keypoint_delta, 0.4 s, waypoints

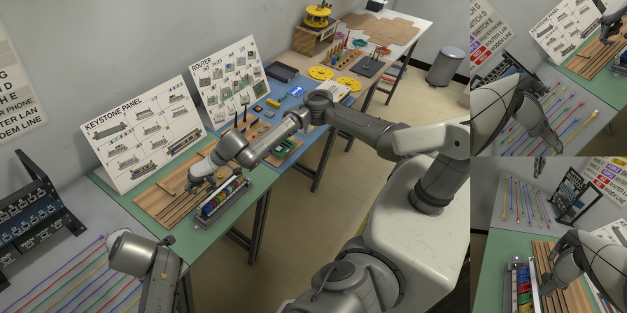R -78 884 701, -1 100 -1, -97 -1 -23, 17, tips 16 27 122, 17 73 124, 6 47 80, -11 43 72. L -235 803 407, 1 100 0, 62 0 -78, 104, tips 9 10 133, 25 -112 135, 6 -113 135, -11 -113 131. Base. Camera 995, 3 71 71, 100 -5 0

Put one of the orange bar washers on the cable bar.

R500505512495499510511500494t500504499i500495499m500501498r500501498 L500500500500500500500500500t500500500i500500500m500500500 B500500500
